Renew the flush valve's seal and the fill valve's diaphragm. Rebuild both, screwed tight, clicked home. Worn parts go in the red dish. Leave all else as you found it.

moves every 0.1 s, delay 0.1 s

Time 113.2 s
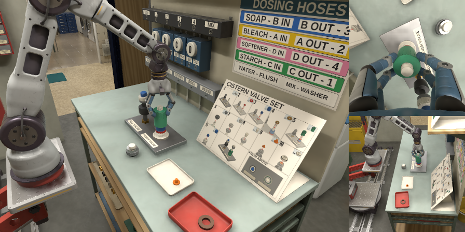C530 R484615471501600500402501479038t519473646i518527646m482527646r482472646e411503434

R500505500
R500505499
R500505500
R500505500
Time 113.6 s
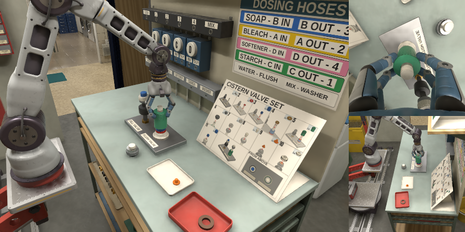C530 R484617471500600500402500479038t519473646i518527646m482527646r482472646e412503435

R500506500
R500505500
R500506500
R500505500
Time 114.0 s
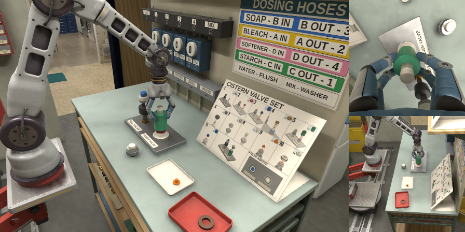C530 R484619471500600500402500479038t519473646i518527646m482527646r482472646e413504435

R500506500
R500505500
R500506500
R500505500
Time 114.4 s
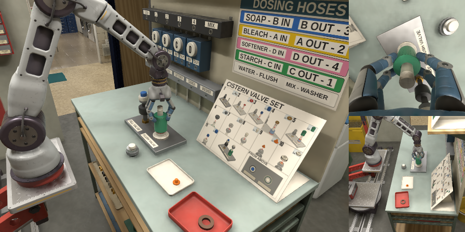C530 R484621471500600500402500479038t519473646i518527646m482527646r482472646e414504436

R500506500
R500505500
R500506500
R500505500
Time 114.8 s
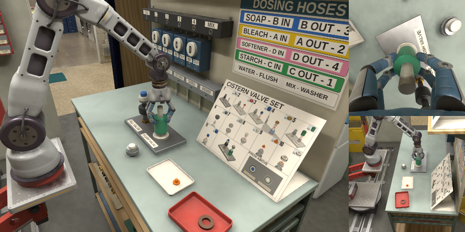C530 R484624471500600500402500479038t519473646i518527646m482527646r482472646e416505436

R500506500
R500504500i501475491m501476492r501524492
Ri501475491m501476492r501524492
R500500500i501475491m501476492r501524492
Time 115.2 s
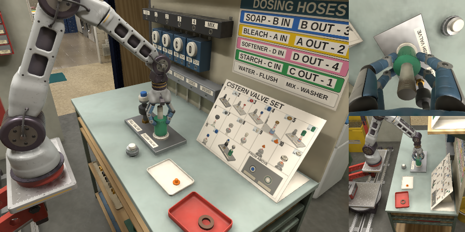C530 R484625471500600500402500479038t519473646i518527646m482528646r482472646e416506437

Ri501475491m501476492r501524492
Ri501476491m501476492r501524492
Ri501476491m501476492r501524492
Ri501476491m501476492r501524492
Ri501476492m501476492r501524492
R500500500500505500500t499516495i501477493m501477493r501523493
R500500500500517500500t499515495i501478493m501478493r501522493
R500500500500533500500i501479493m501479493r501521493
R500500500500548500500i501479494m501479494r501520494
